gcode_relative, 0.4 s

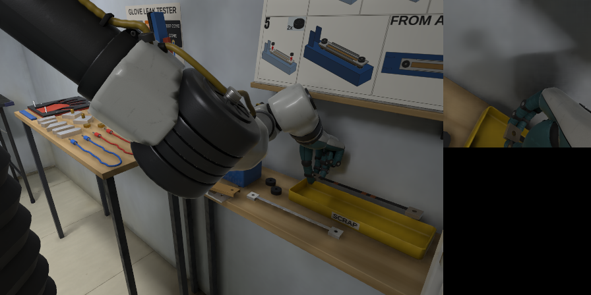R 390 -636 69, -1 -7 -100, 72 -69 4, 16, tips 15 30 125, 23 61 126, 7 62 125, -10 43 56, -22 42 51. Base. Camera -237 -478 424, 91 9 -41, 8 -100 -3

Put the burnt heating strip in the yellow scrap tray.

G91 G1 X3.9 Y1.4 Z-38.2 A2.2 B-1.0 C-0.3 S1.0
